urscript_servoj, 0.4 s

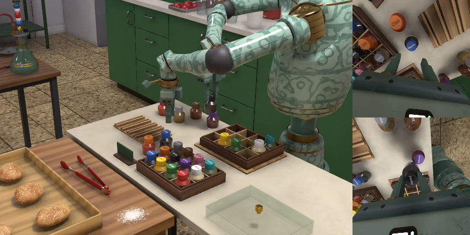R joints 84 7 -106 96 104 -88 -21, 370 21 148, 0 0 -100, -67 -75 1, 33. L joints 77 34 -94 82 105 -89 76, 502 200 130, -1 0 -100, 0 -100 0, 54. Torso joints 424. Base. Camera 169 1928 916, 16 -90 -41, -98 -17 0
servoj([1.4580, 0.1273, -1.8521, 1.6702, 1.8167, -1.5418, -0.3637]) # right
rq_move(179) # right
servoj([1.3379, 0.5965, -1.6484, 1.4277, 1.8278, -1.5527, 1.3235]) # left
rq_move(131) # left
set_torso([0.424])
set_base([0.000, 0.000, 0.0000])

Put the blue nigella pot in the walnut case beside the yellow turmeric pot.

servoj([1.4418, -0.1232, -1.8764, 1.6232, 1.8233, -1.5527, -0.1548]) # right
rq_move(255) # right
servoj([1.2757, 0.5335, -1.6329, 1.2855, 1.7639, -1.4808, 1.2278]) # left
set_base([0.000, 0.000, -0.0003])
